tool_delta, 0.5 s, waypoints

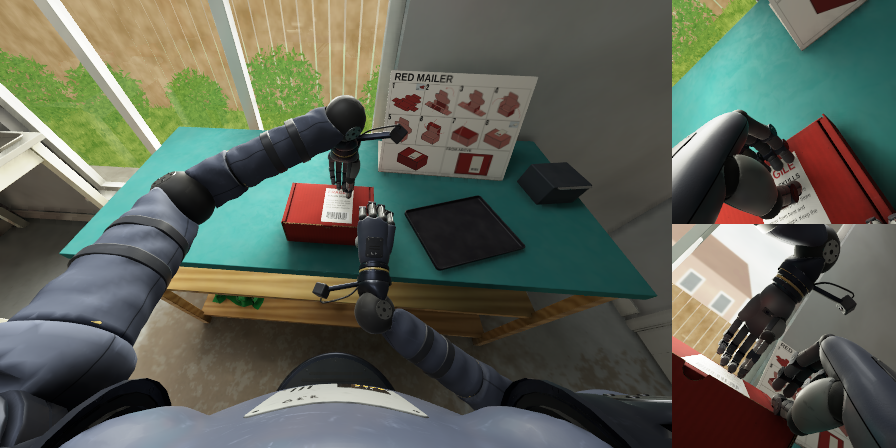R 69 420 342, 5 47 88, 3 -88 47, 3, tips 15 42 122, 21 60 126, 4 60 126, -12 61 121, -28 63 109. L 34 417 432, -2 96 -28, -6 -28 -96, 19, tips 15 -30 124, 21 -64 124, 4 -64 125, -13 -65 122, -27 -67 109. Base. Head 0 53. Camera 1320, 0 79 61, 100 0 0

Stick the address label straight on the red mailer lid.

R500495507500500500519t500481504i500500500l500500500 L500521512499500500502t500500500i500498502m500500500r500500500l500500500 B500500500
